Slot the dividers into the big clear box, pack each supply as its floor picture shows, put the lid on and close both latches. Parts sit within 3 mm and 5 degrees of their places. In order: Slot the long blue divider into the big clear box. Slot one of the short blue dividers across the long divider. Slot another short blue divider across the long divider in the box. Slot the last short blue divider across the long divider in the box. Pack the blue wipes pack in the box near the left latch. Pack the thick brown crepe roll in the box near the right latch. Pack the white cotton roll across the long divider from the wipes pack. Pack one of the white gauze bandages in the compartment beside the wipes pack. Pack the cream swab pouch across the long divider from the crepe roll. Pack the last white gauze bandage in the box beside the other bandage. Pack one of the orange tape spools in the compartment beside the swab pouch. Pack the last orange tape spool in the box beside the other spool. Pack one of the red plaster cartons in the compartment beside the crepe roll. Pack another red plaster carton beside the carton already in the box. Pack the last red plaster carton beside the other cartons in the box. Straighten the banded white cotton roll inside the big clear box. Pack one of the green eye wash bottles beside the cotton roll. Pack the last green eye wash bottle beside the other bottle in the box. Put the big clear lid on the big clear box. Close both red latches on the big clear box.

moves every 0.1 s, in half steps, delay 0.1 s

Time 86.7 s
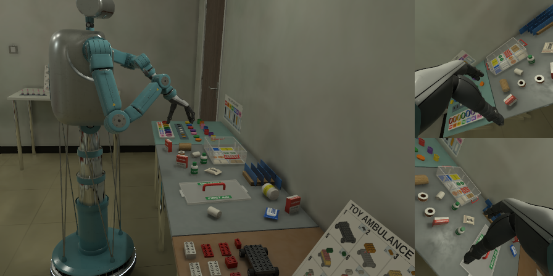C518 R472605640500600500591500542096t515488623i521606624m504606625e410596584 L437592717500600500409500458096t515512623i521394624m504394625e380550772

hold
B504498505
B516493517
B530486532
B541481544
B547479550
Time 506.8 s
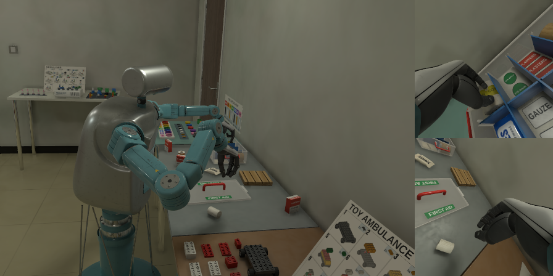C518 R526630546500600500582500557008t515535624i521558626m504559625e481614472 L543662751500600500402500479012t516472624i515434626m506457574e453613719

L502490501
L500476500
L500460500
L500450500
L500454500
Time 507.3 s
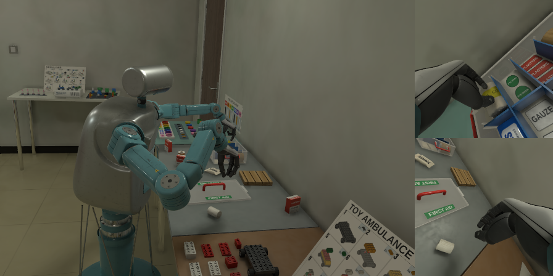C518 R526630546500600500582500557008t515535624i521558626m504559625e481614472 L543656751500600500402501479012t515472624i515434626m506457574e453611719

L500466500
L500480500
hold
hold
hold
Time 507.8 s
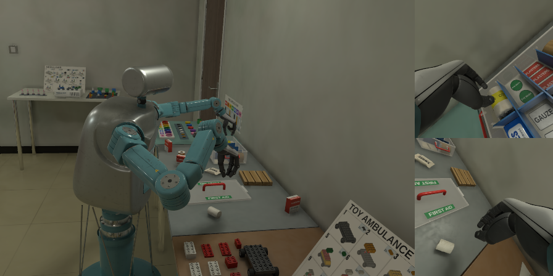C518 R526630546500600500582500557008t515535624i521558626m504559625e481614472 L543650751500600500402500479012t515472624i515434626m506457574e453610719

L499508496509498503500
L499514489520496504500
L498518487525496506500
L499520489523496506500
L500528494514496503500
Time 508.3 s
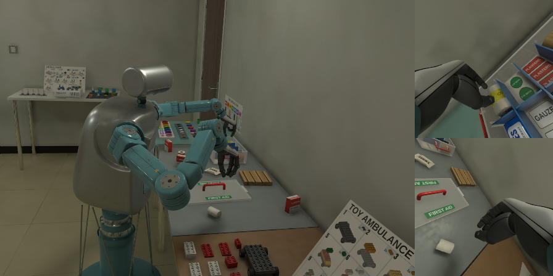C518 R526630546500600500582500557008t515535624i521558626m504559625e481614472 L542653749496599516403500476012t515472624i515434626m506457574e451609720

L501536498
L500534500502500501500
L500530500
L500522500
L499518502
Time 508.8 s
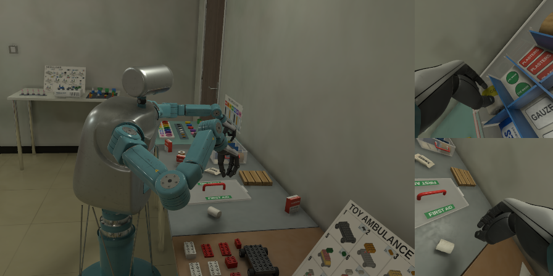C518 R526630546500600500582500557008t515535624i521558626m504559625e481614472 L542661749495598519403500476012t515472624i515434626m506457574e451612720

L500510500
L500504500
L503502503500502500500
L507502504t499500500e509496499
L508500503i500500499e509498499
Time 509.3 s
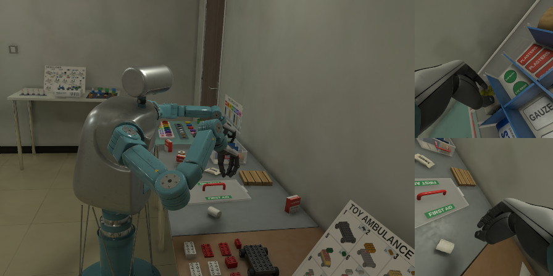C518 R526630546500600500582500557008t515535624i521558626m504559625e481614472 L543663749496598519403500476012t515472624i515434626m506457574e452612719

L501500503
L494502500500502500500
L488500498i500499500
L484500499500502500500
L484502499i500499501
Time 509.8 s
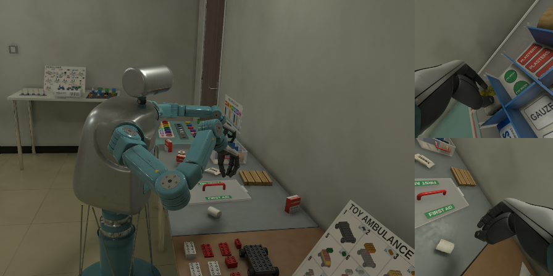C518 R526630546500600500582500557008t515535624i521558626m504559625e481614472 L541662749496598519403501477011t515472624i515435625m506457574e449610720

L490502499i500499501
hold
L506502502498502499500
L513502504t501501500
L517502506500502500500
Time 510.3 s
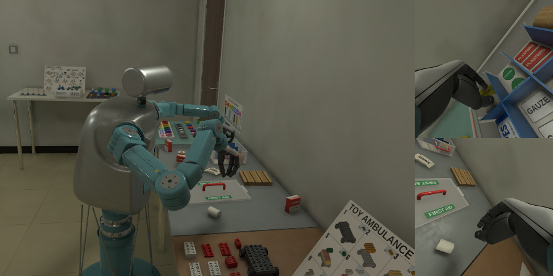C518 R526630546500600500582500557008t515535624i521558626m504559625e481614472 L541662750497598518402501479012t515472624i515434626m506457574e449610720

L515502505
hold
L501500503
L493500502500502500500
L487502500
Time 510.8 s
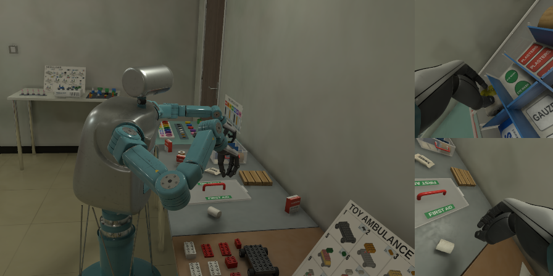C518 R526630546500600500582500557008t515535624i521558626m504559625e481614472 L543662750496598519402500479012t516473624i515434626m506457574e451611720

L484502499
L484502497t499499501i499500500
L490502499
L498502499500502500500t499500500
L509502503
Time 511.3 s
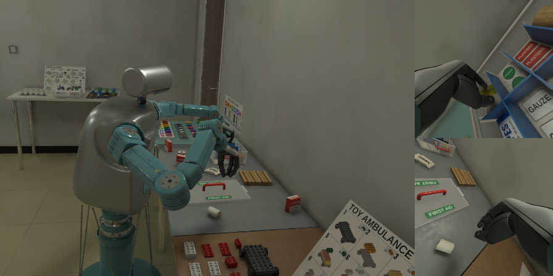C518 R526630546500600500582500557008t515535624i521558626m504559625e481614472 L540662750497598519402501480011t515472625i515434626m506457574e448609721

L517502506i500501499
L514502503
L506498502
L502488501
L499476502
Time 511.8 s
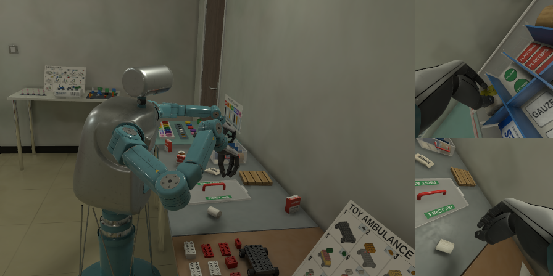C518 R526630546500600500582500557008t515535624i521558626m504559625e481614472 L542662750497598519402500481011t515472624i515435625m506457574e451611720

L500460500i500500501
L500450500
L500454500
L500466500
L500480500
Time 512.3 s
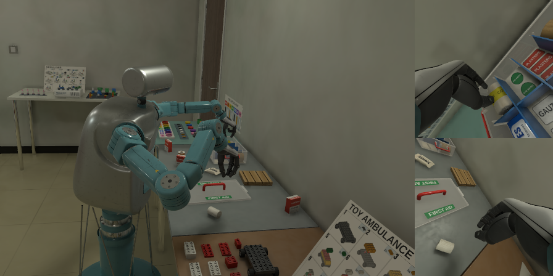C518 R526630546500600500582500557008t515535624i521558626m504559625e481614472 L542651751497598519402501481012t515472624i515434626m506457574e451608720

hold
hold
hold
hold
hold
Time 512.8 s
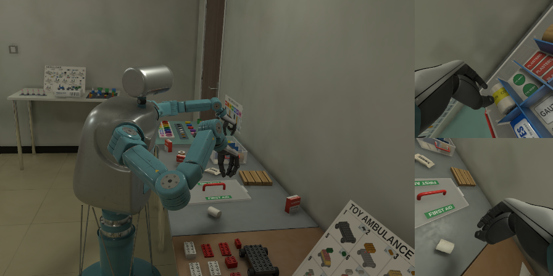C518 R526630546500600500582500557008t515535624i521558626m504559625e481614472 L542650751497598519402501481012t515472624i515435626m506457574e451608720

hold
L501506498490498499500
L501514498478496497500
L503518499474496496500
L502520501477496494500
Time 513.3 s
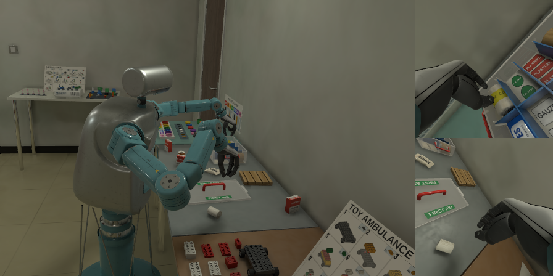C518 R526630546500600500582500557008t515535624i521558626m504559625e481614472 L542652750498600509402500479012t515472624i515435626m506457574e452609720

L500526500486498497500
L498534499494500498500
L500534500
L499530502
L500524500
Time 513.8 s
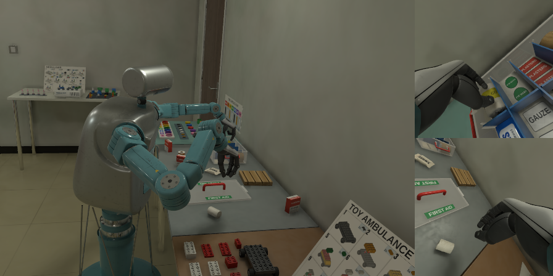C518 R526630546500600500582500557008t515535624i521558626m504559625e481614472 L543659750501600500402501478012t515472624i515435626m506457574e452612719

L500518500
hold
Lt501500500i500499500
L504502501
L509502503
